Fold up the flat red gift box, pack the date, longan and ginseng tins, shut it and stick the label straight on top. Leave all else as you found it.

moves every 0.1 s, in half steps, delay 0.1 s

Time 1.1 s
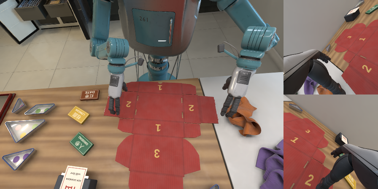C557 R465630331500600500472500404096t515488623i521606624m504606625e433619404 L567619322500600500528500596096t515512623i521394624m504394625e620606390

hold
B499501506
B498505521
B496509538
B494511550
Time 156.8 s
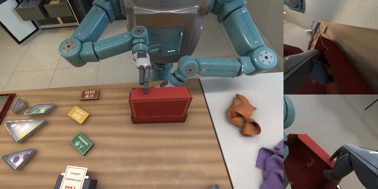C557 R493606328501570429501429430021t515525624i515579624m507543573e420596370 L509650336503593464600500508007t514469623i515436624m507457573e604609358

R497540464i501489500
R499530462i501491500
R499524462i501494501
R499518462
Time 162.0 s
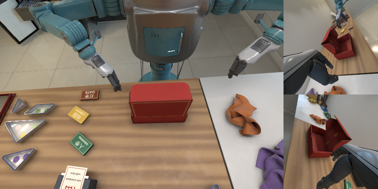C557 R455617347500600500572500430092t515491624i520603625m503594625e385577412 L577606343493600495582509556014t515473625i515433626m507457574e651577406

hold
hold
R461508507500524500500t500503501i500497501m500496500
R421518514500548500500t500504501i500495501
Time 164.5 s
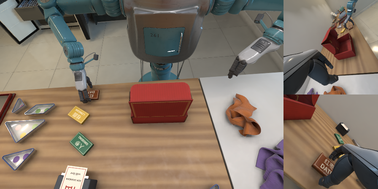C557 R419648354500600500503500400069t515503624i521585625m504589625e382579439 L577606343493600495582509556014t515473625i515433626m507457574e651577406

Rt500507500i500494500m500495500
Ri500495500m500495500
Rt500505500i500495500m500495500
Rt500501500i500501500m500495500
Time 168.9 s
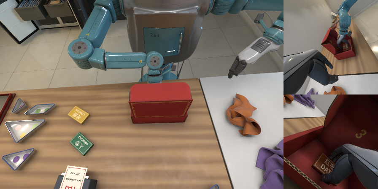C557 R506649333500600500501500400052t515511624i521578625m504579625e432592363 L577605343493600495582509556014t515473625i515433626m507457574e651577406

hold
R500500500
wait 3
Rt501524496i499485497m501491498
Rt500510499i500494499m500496499
Rt500499500i500501500m500501500
R500502502t500499500
Rt500499500i500502500m500502500
Rt500498500i500502500m500502500
Rt500496500i500505500m500505500
R500500500t500492500i500511500m500510500
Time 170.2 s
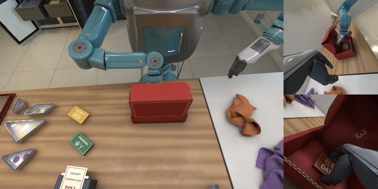C557 R506649333500600500501500400057t515509624i521581625m504581625e433592363 L577606343493600495582509556014t515473625i515433626m507457574e651577406

Rt500488500i500515500m500514500
Ri500513500m500513500
hold
hold
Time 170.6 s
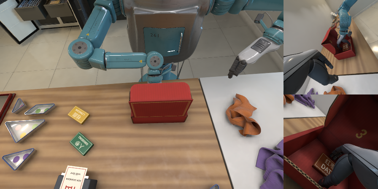C557 R506649333500600500501500400082t515498624i521596626m504595626e433592363 L577606343493600495582509556014t515473625i515433626m507457574e651577406

hold
hold
R500498500
R500478500
R500452502
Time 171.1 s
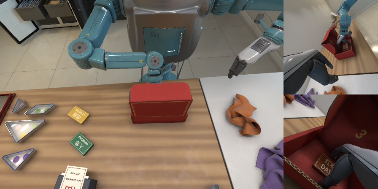C557 R506648333500600500501500400087t515496624i521598625m504598626e433592363 L577606343493600495582509556014t515473625i515433626m507457574e651577406

R497422509500498500500
R495400517500494500500e487442498
R483414528500474500500e457446512
R468448538500450500500e425468532
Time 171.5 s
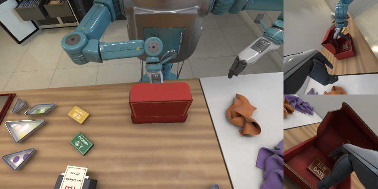C557 R505631336500600500505500400087t515496624i521598625m504598626e431584363 L577606343493600495582509556014t515473625i515433626m507457574e651577406

R457476544502438500500e405486550
R453486545500434500500e403492560
R445490545500434500500e400494575
R430492541502438500500
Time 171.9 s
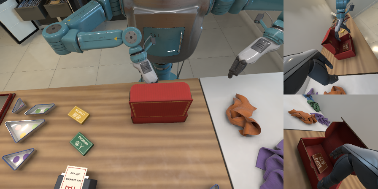C557 R496626345500600499549500413087t515496624i521598625m504598626e413579372 L577606343493600495582509556014t515473625i515433626m507457574e651576406

R410492529502454500500
R393494513500474500500
R383496503
R380498497
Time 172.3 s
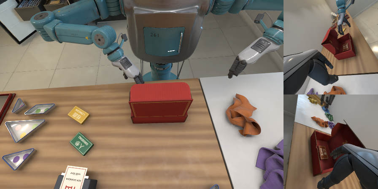C557 R473624350500600499571499430087t515496624i521598625m504598626e390578399 L577606343492600495582509556014t515473625i515433626m507457574e651576406

R380498489502514502500
R384498478502530502500
R395500468500546500500
R408502462500558500500
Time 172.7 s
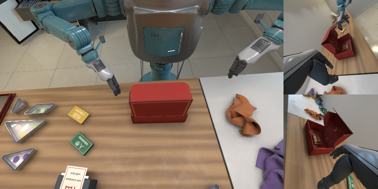C557 R451623347500600500560500420087t515496624i521598625m504598626e384578414 L577606343493600495582509556014t515473625i515433626m507457574e651576406

R417502458500564502500
R421502457500566502500
R423504459500566502500
R423504459500566502500
